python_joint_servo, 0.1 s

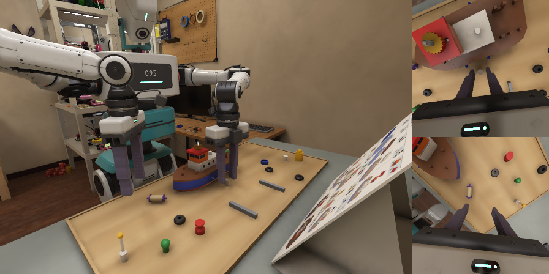R joints 117 54 -120 118 -79 77 19, 400 -244 919, 0 0 -100, 64 -77 0, 70. L joints 88 10 -95 76 -91 84 -126, 497 11 859, 0 0 -100, 20 98 0, 34. Torso joints 339. Base. Camera 837 -449 1161, -65 70 -29, 74 67 -3
right.servo_j([2.042, 0.944, -2.088, 2.053, -1.387, 1.340, 0.327])
right.gripper.move(0.070)
left.servo_j([1.532, 0.178, -1.662, 1.332, -1.583, 1.463, -2.191])
left.gripper.move(0.034)
torso.move(0.339)
base.move(0.000, 0.000, 0.000)

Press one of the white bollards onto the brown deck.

left.servo_j([1.511, 0.176, -1.675, 1.327, -1.599, 1.442, -2.192])
